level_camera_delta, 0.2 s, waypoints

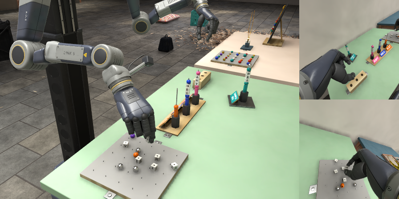R -2 400 549, 22 97 -7, 45 -16 -88, 2, tips 15 34 125, 16 59 126, 7 44 69, -10 41 62, -21 40 55. L 241 282 1130, -21 91 -36, -63 15 76, 18, tips 15 -23 124, 15 -71 126, 6 -43 74, -10 -40 66, -21 -39 59. Base. Camera 487, 0 47 88, 100 0 0

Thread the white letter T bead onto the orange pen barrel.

R495491487490491512498t500505499i500496499m500500500r500500501l500500500 L500500500500500500499t500500500i500501499m500500500r500500500l500500500 B500500500
